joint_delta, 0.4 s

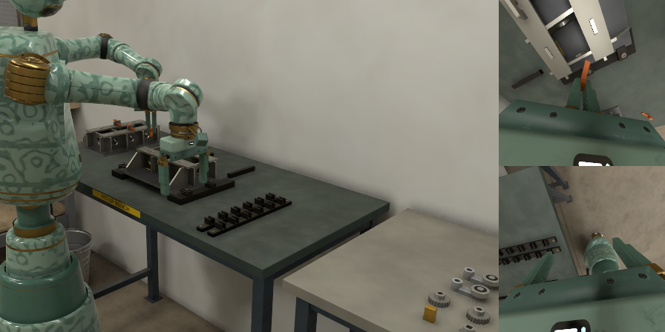R joints 82 -20 79 108 -37 -124 17, 392 -446 188, 0 0 -100, -86 -50 0, 110. L joints 97 53 -104 120 -123 94 -61, 396 224 148, 1 0 -100, -98 18 -1, 7. Torso joints 409. Base. Camera 173 -1655 650, 29 90 -32, 96 -29 3

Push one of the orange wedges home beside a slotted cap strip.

R500500500501500500500500 L455436557467473541837493 B500500500
